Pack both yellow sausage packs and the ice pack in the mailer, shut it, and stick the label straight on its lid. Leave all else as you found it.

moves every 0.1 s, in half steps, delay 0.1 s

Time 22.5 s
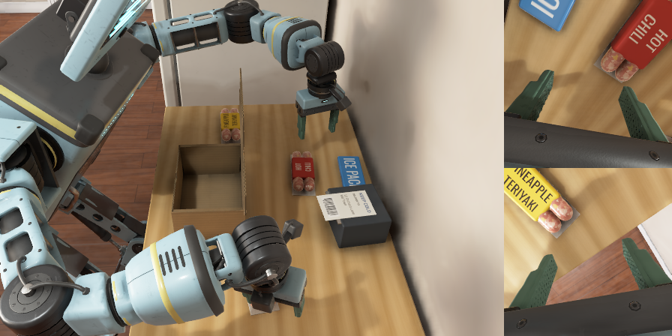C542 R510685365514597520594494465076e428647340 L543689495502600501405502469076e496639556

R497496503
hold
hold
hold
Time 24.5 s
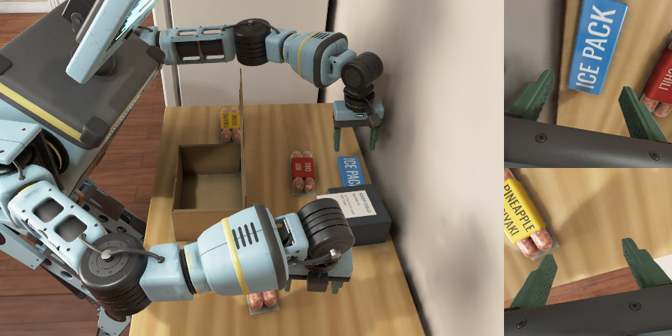C542 R526687376501598521600500494076e450647355 L563690478507600500400507502076e501640528

L503574470e499532467
L503568479
L504552491500498498500
L501530498
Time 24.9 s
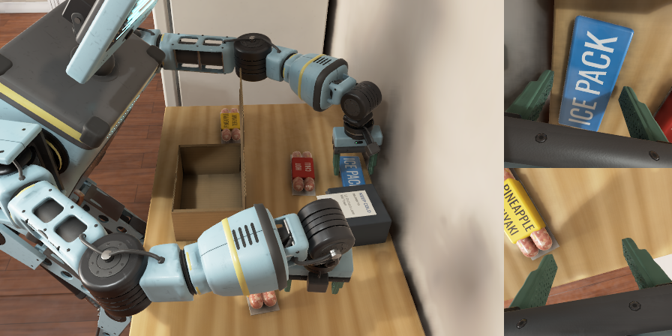C542 R526687376501598521600500494076e450647355 L564703473507600500400507502076e501647522

L500508500500500500500
hold
hold
L500502500500500500497
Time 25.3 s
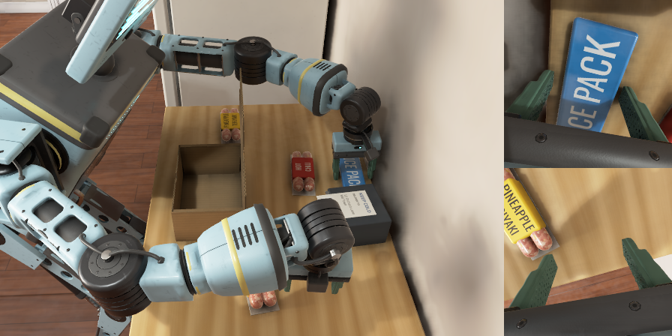C542 R526687376501598521600500494076e450647355 L564706473507600500400507501076e501649521

hold
L500500500500500500497
hold
L502500500500500498497
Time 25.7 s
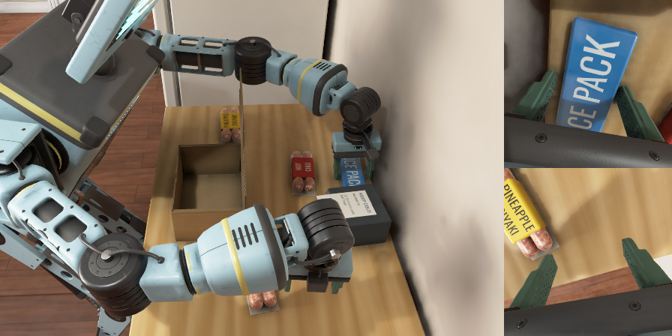C542 R526687376501598521600500494076e450647355 L564706473506600500400506501070e501649521

hold
L500500500500500500497
hold
L500500500500500500497
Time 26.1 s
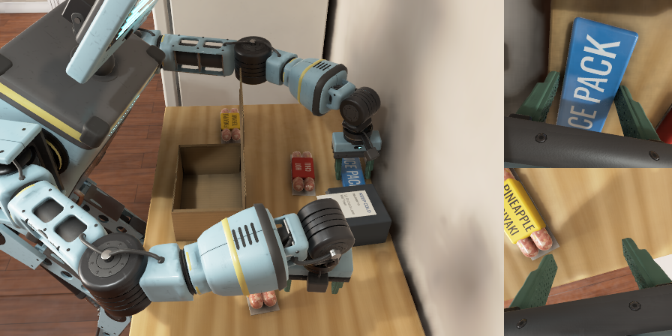C542 R526687376501598521600500494076e450647355 L564706473507600499400507501064e501649521

hold
L500500500500500500497
hold
L500500500500500500497
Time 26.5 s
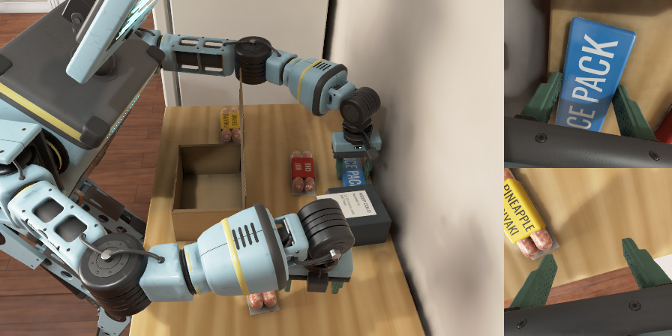C542 R526687376501598521600500494076e450647355 L564706473507600500400507501058e501649521

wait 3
L499472502
L494444510
L483432531499502496500
R500500500 L469438550501504494500e501458600
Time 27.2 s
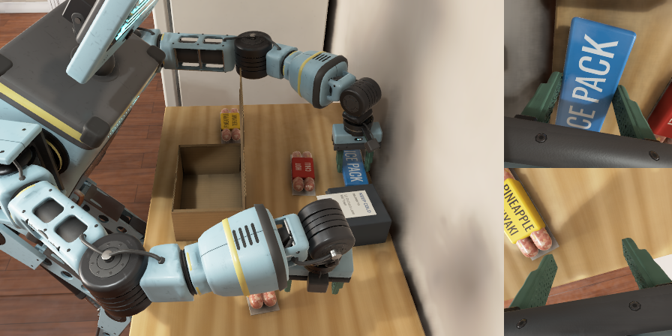C542 R526687376501598521600500494076e450647355 L564701473507600499400507501058e501647523

L457450570500504492500e494460623
L447460580498506490500
L444468587498506492500
L444464587498506492500
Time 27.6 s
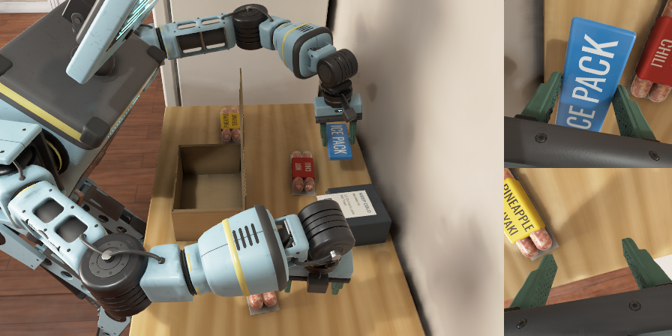C542 R526687376501598521600500494076e450647355 L553689490515599498401515505058e500639548

L444466585498506490500
L444468585498506490500
L452472575498504492500
L462478558499504494500
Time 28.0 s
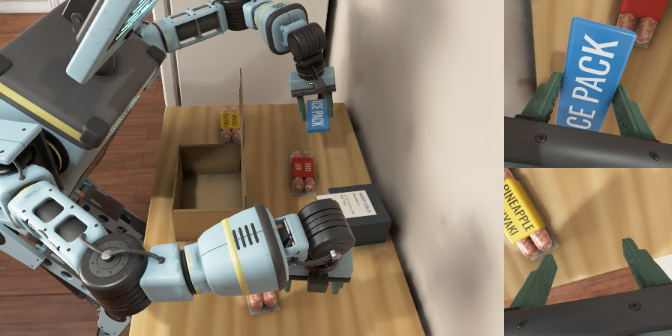C542 R526687376501598521600500494076e450647355 L542682508522597496403523509058e491637573

L477486534
hold
hold
hold
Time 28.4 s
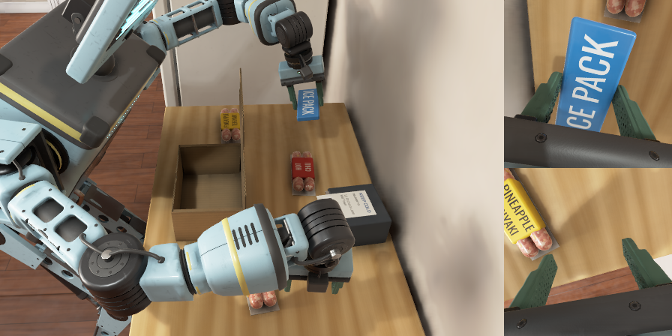C542 R526687376501598521600500494076e450647355 L538679514524597495404525510058e486637582

hold
B496497503
B490491510
B482484517
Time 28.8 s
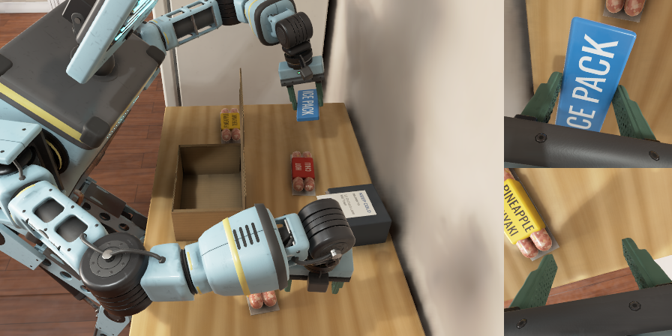C542 R526688377501598521600501494076e450647355 L537680515524597496403524510058e485637582

B475477523
B469472528
B466468533
B464466536
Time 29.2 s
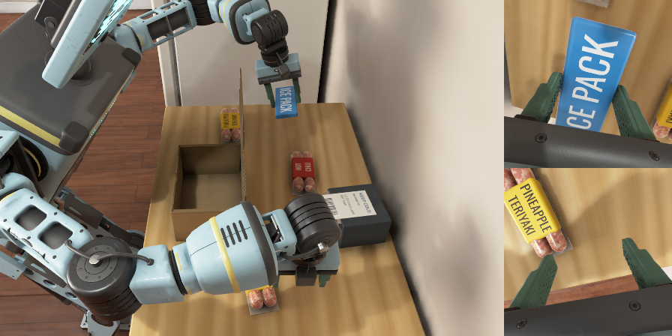C542 R520687380499598521600500502076e446647353 L520679518524597497403524503058e466637582

B462464537
B462465536
B465467534
B469471531
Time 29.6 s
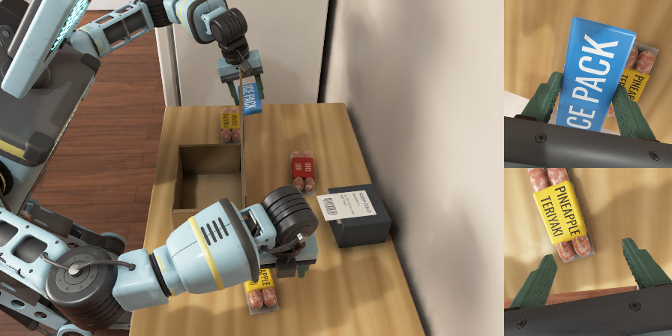C542 R510687384497598521599500513076e440647349 L495679521525597500403525492058e435637579

B474475526
B480481519
B487488512
B494495506
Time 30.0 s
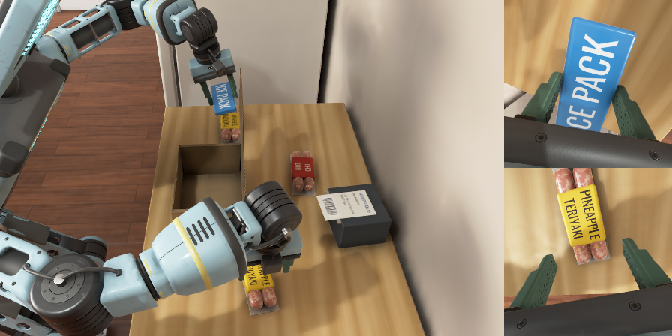C542 R504687385496598520598500520076e437647345 L479679521525597502404525485058e413637574

hold
hold
hold
hold
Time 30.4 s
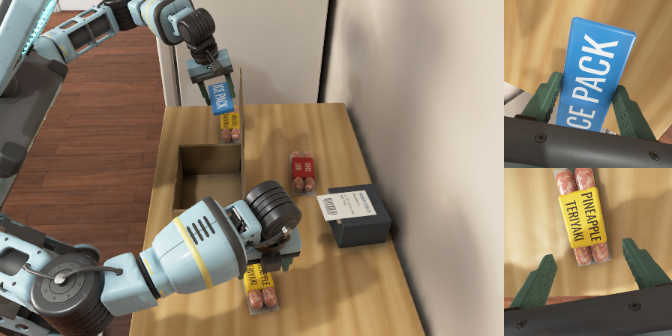C542 R504687386495598520598500520076e436647345 L479679522524597502404524484058e411637574

R496516512 L493494470498502502500
R491534526500498500500 L489490435494506506500
R491550534 L488488409494508508500
R491556534500498500500 L486486399496506508500e544482452
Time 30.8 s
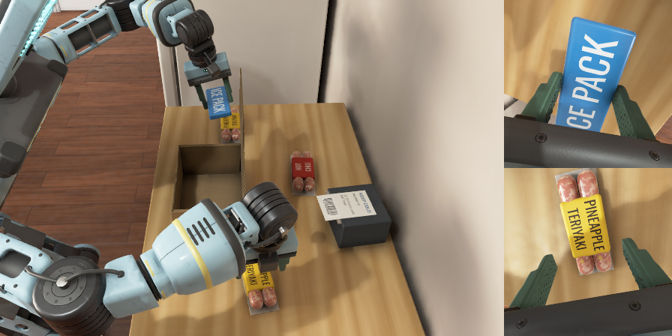C542 R503692389495598520598500521076e436649345 L477678513522598499403521486058e413637571

R493552526 L488486395498504508500e548480442
R495540514 L490488398504504506500e551476430
R498522506 L494490398510502506500
L496494398514500505500
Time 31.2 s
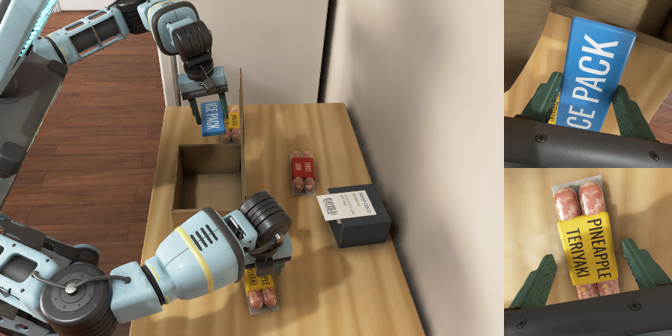C542 R501702394495598520598500522076e437654346 L474676491516599499402516490058e424633558

L498498398512502506500
L498502398508504508500e540486398
L500508396502504512500e532494401
L500510398495506514500
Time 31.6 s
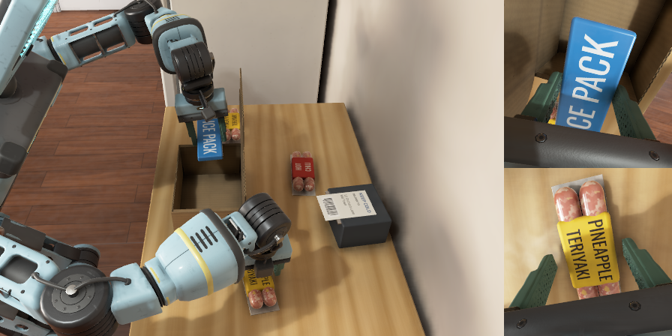C542 R501702394495598520598500522076e437654346 L474675469510599506401511493058e434629537

L497514412491506514500
L497510432490506512500
L500506462492504508500
L500502488
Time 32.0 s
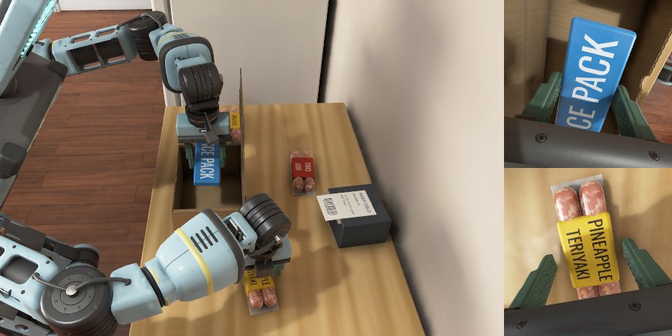C542 R501702394495598520598500522076e437654346 L474678451500600501400500497058e439632520

L500500500
hold
R500502500502500500497 L500504500
R500510500 L500526500
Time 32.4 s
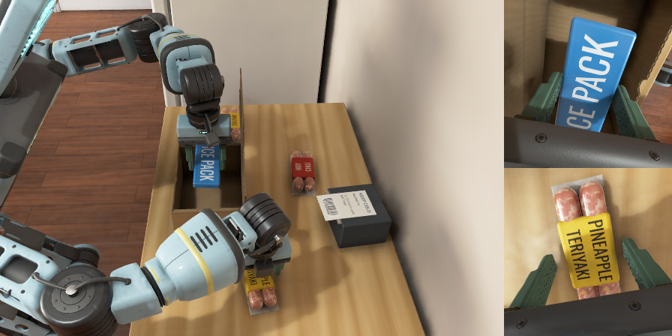C542 R501702394495598520598500522074e437654346 L474678451500600500400500497058e439633519

R500516502500500500497 L500554500
R500518504 L500574500e506530502
R500514504500500500497 L500580502
L500574502
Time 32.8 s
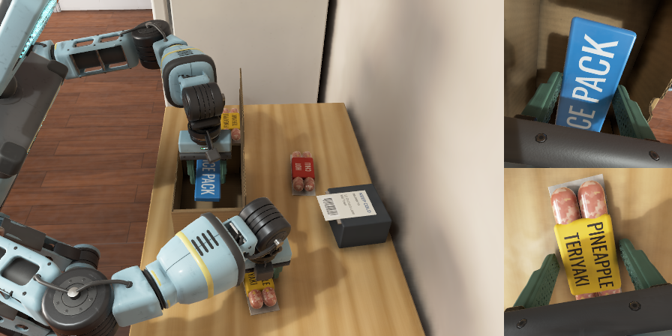C542 R501705395495598521598500522067e436656346 L474690450500600500400500497058e440637520

R500502500500500500497 L500564500
R500500500 L500548500
R500500500500500500497 L500536500
L500518502502500500500
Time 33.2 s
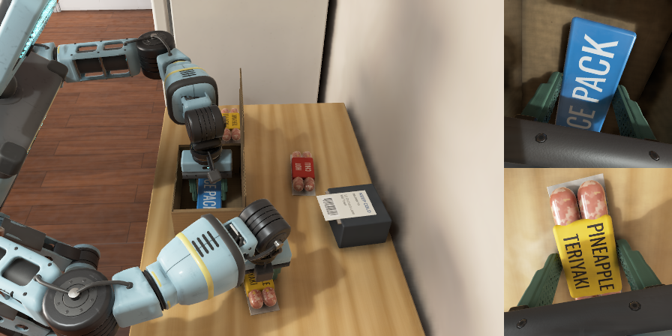C542 R501706395495598521598500522061e436656346 L474703451500600499400500497058e441645520

R500500500500500500497 L500504500
hold
R500500500500500500497
hold
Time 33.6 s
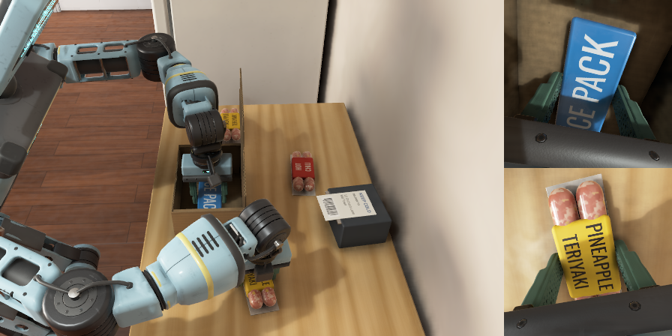C542 R501706395495598521598500522056e437656346 L474705451500600500400500497058e441646520

R500500500500500500497
hold
R498500500500500500497
hold
R500500500500500500497
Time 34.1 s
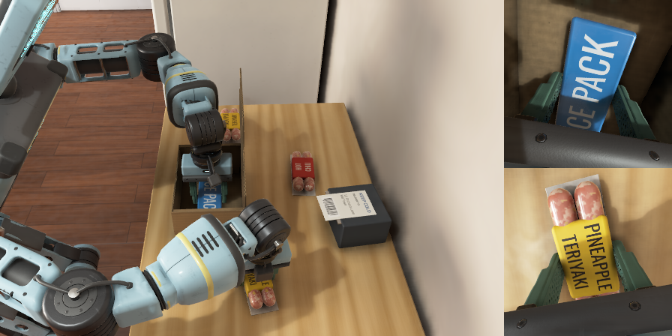C542 R501706395495598521598500522053e436656346 L474705451500600500400500497058e441646520

L500500500500500500518
R500500500500500500497
hold
hold
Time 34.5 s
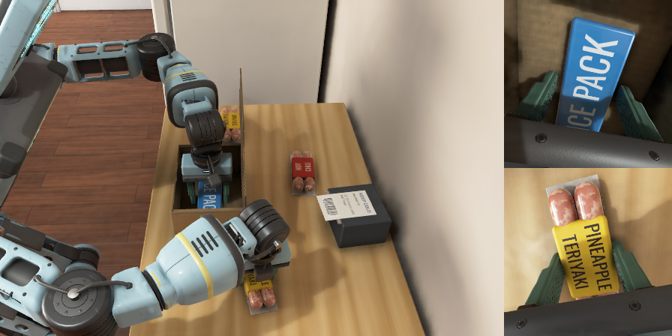C542 R501706395495598521598500522052e436656346 L474705451500600500400500497075e441646520

R500496500 L500496500
R496472500 L500474500
R490444500504498500500 L500446500e496466504
R468430497516496503497 L500426500
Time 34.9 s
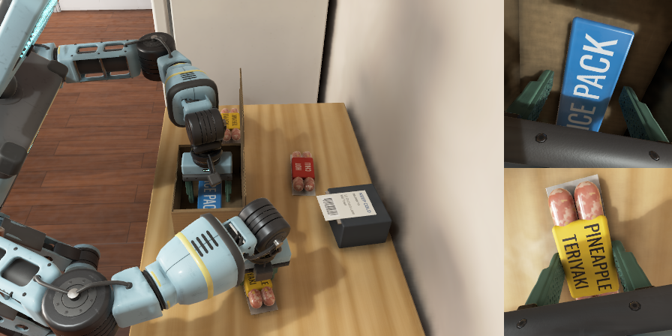C542 R501704395495598521598500522052e436656346 L474703451500600500400500497076e441645520

R444432494526496507500e464488443 L498418502
R424438499534496505500e451496426 L498418510500500500500
R416444511534498503500e445504426 L495424524498500498500
R421448535524504497500e452502442 L490446554498500494500
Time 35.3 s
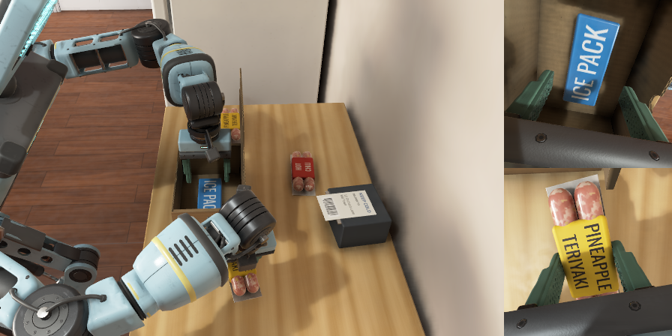C542 R490690394492593537597498524052e430653335 L474686451500600500400500497076e440636520

R438448560511508486500 L489466584498502492500
R457450578499512480500 L490482600498502492500
R475458587489516480500 L492490604498502492500
R484464591485518483500 L496496602498502492500e460498590
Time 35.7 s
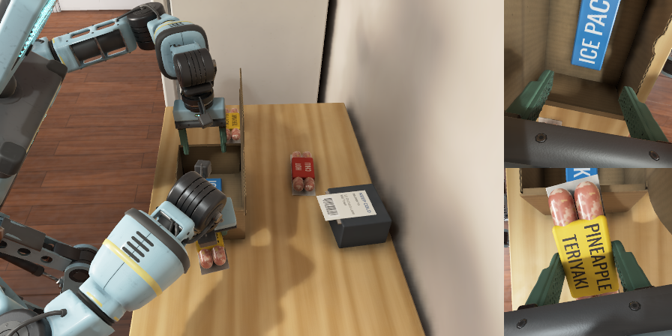C542 R477679405503589545597488519052e424651327 L471677467506600499400506498076e435632537

R490474596482516487500 L500502602500502494500
R492486598482514495500e553460582 L506508602502502494500
R494496600484512505500e554466598 L512514603
R496506600485510515500e550478608 L516518601
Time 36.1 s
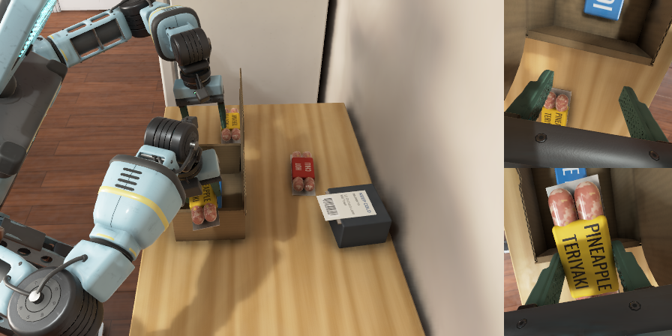C542 R474673426516593532598480509052e434644341 L471677489512599498401512499076e426633555

R498514596487508522500e542484612 L520520599502500500500
R499516582491504522500 L526518597502498502500
R498516562495502520500 L528520597502498508500
R499512534498502512500 L530520595502496512500
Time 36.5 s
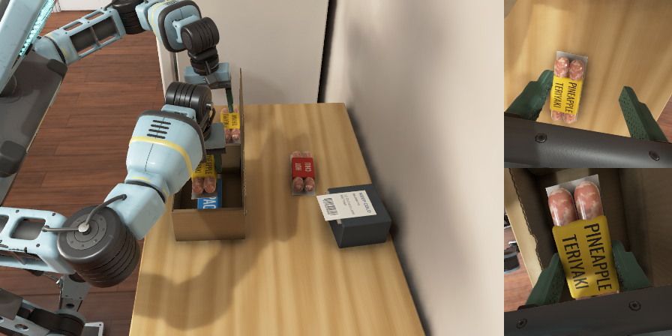C542 R474676446505597522600494504052e443640364 L476681511512599499401512499076e418637567

L532518589502494512500
L529516577502494510500
L522512559502496510500
L513506533
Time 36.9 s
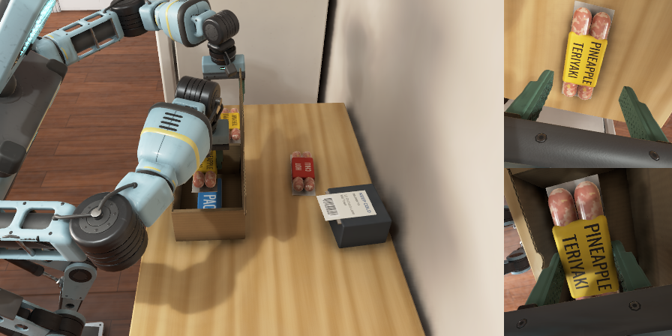C542 R474677451500598521600500503052e444641370 L483685530503600500400503495076e416641569

hold
hold
hold
R500522500 L501518486e504498496
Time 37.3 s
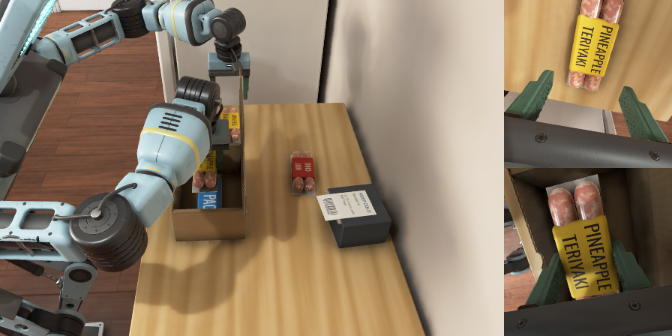C542 R474677451500598521600500503052e444641370 L484686534500600500400500495076e416641569

R500548500 L501538472
R500568500500500502500 L501554464500498500500
R500570500 L501562466
R500566500 L501558478
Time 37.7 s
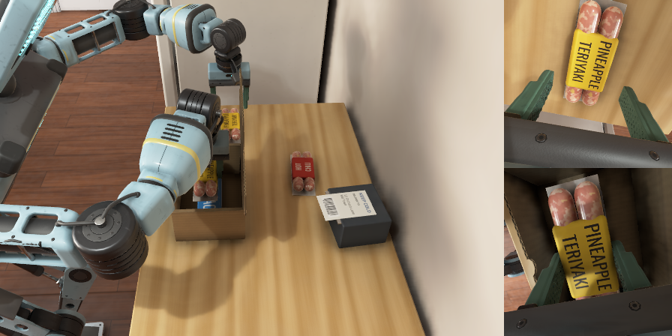C542 R474686451499598521600500503052e444645369 L484693529500600500400500494076e418643567

R500556500e500524496 L500544492
R498542500e500518498 L500524498
R498530500e500514500 L500508500
R500516500e500506500
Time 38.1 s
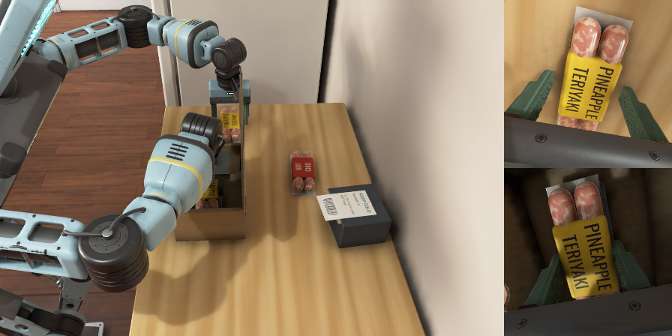C542 R474699451499598521600500503052e444652368 L485703526500600500400500494076e419647567

hold
hold
hold
hold
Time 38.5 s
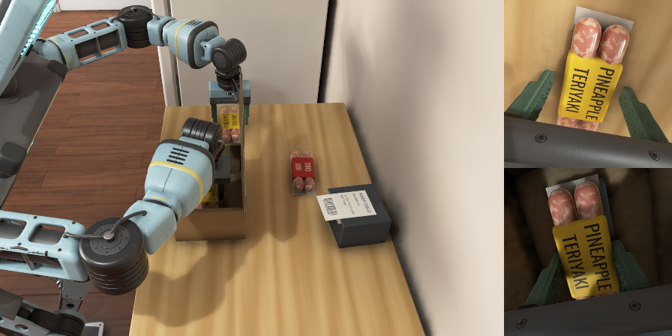C542 R474701451499598521600500503052e444653368 L485703526500600500400500494076e419647567

R500498500500500500524 L500500500500500500497
hold
L500500500500500500497
L500500500500500500497
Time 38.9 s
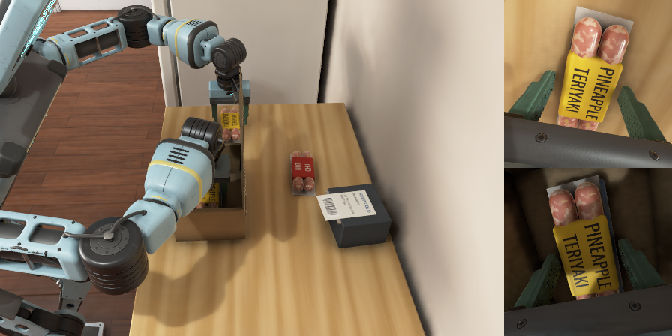C542 R474701451499598521600500503074e444653368 L485703526500600500400500494072e419647567

hold
L500500500500500500497
hold
L500500500500500500497
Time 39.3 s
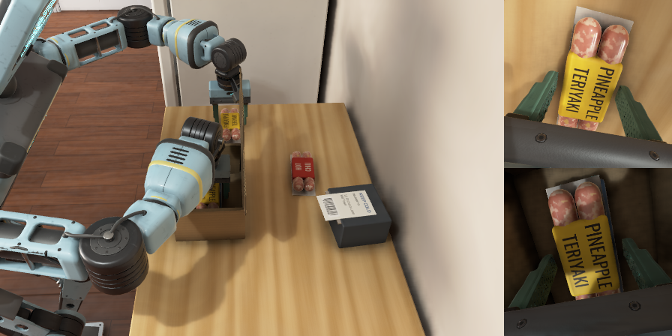C542 R474701451499598521600500503076e444653368 L485703526500600500400500494067e419647567

hold
L500500500500500500497
hold
L500500500500500500497
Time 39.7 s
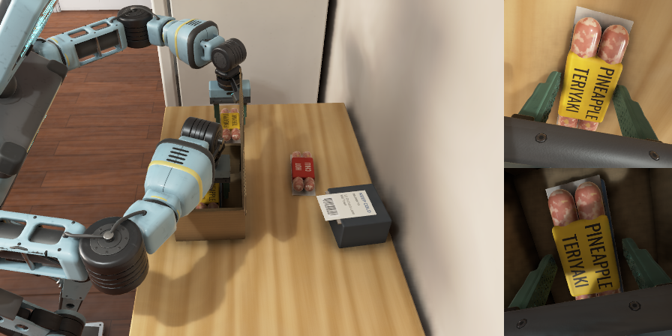C542 R474701451499598521600500503076e444653368 L485703526500600500400500494061e419647567

hold
L500500500500500500497
hold
L500500500500500500497
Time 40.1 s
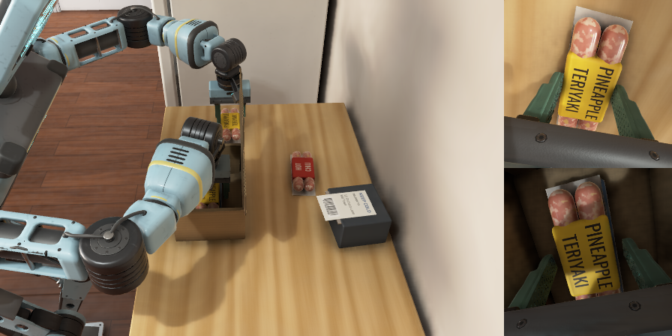C542 R474701451499598521600500503076e444653368 L485703526500600500400500494055e419647567

hold
L500500500500500500497
hold
L500500500500500500497
R500496498 L500502500
R500472494 L500510500500500500497
R500442488 L500518500
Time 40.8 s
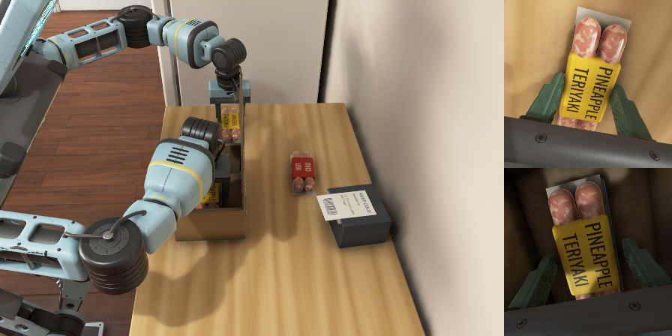C542 R474700450499598521600500503076e444653368 L485703526500600500400500494053e419647567

R503422484 L500524500
R503416478500500498500 L500524500
R503414464498500492500e489450470
R504416448497500486500e484444457
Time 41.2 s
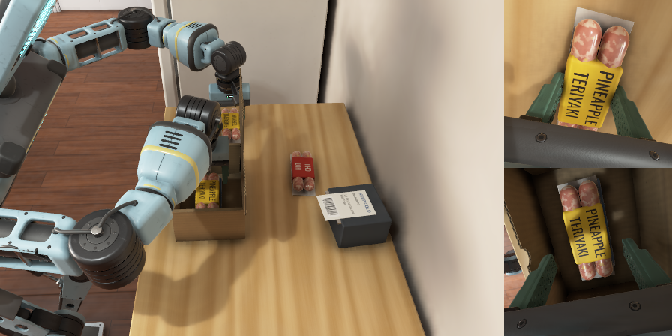C542 R474683446501598521600499503076e444646366 L485705526500600500400500494053e419649567

R505418432495500482500
R505422424493502480500
R509422422493504486500
R513420424492504494500
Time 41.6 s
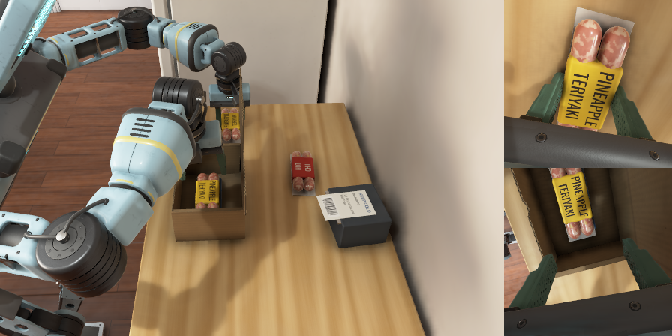C542 R474668433513598518599486503076e439635355 L485705526500600500400500494053e419649567

R521422427490504502500
R531428429490504508500
R554452442493502514500e493462514 L500508502500500500497
R576480455495498518500e504464538 Le500498500
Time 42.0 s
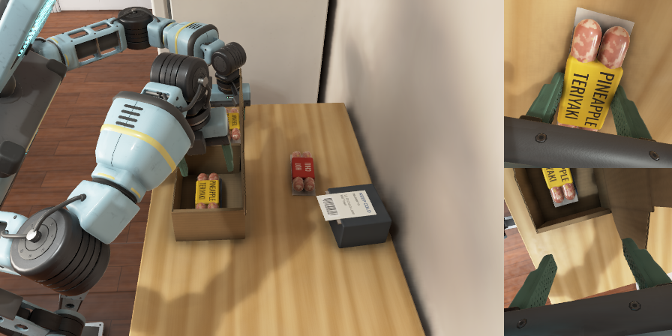C542 R480649415512599511599488501076e435627350 L485705526500600500400500494053e419649567

R579500471495496518500e514480555
R569512487497496514500
R542514498
R516510501
